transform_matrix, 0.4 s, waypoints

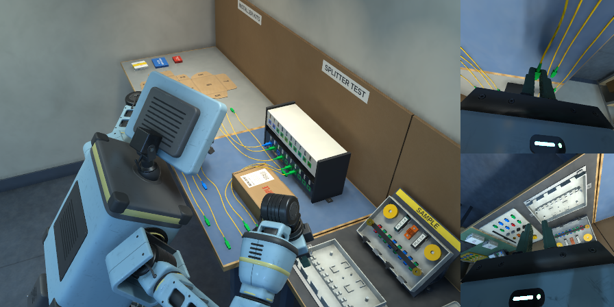R 449 -417 271, 37 -10 -92, 29 96 1, 19. L 437 408 66, 3 45 -89, -100 7 0, 11. Base. Camera -5 -982 1149, 31 73 -61, 92 -39 0
right matrix: -0.882 0.292 0.370 0.449 0.274 0.956 -0.103 -0.417 -0.384 0.011 -0.923 0.271; gripper: 0.019
left matrix: -0.062 -0.998 0.032 0.437 -0.892 0.069 0.447 0.408 -0.448 -0.001 -0.894 0.066; gripper: 0.011
base: 0.000 0.000 0.000

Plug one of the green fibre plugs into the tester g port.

right matrix: -0.882 0.292 0.371 0.449 0.273 0.956 -0.102 -0.417 -0.385 0.011 -0.923 0.271
left matrix: -0.420 -0.884 0.206 0.447 -0.794 0.467 0.388 0.281 -0.439 -0.001 -0.898 0.131; gripper: 0.000
